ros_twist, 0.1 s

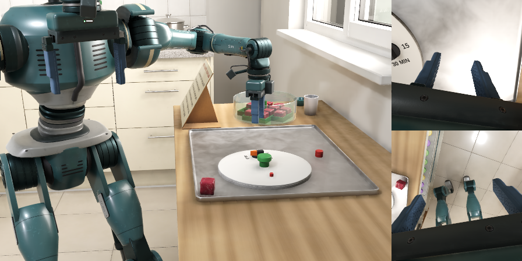R 471 -95 327, 0 0 -100, 0 -100 0, 110. L 226 522 92, 0 0 -100, -55 84 0, 51. Base. Camera 1234 -374 492, -79 52 -31, 56 83 -2

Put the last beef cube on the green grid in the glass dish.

right_twist: {linear: {x: 0.000, y: 0.000, z: 0.000}, angular: {x: 0.00, y: 0.00, z: 0.00}}
right_gripper: {position: 0.110}
left_twist: {linear: {x: 0.119, y: -0.210, z: -0.012}, angular: {x: -0.03, y: -0.01, z: 0.12}}
left_gripper: {position: 0.051}
cmd_vel: {linear: {x: 0.000, y: 0.000}, angular: {z: 0.00}}
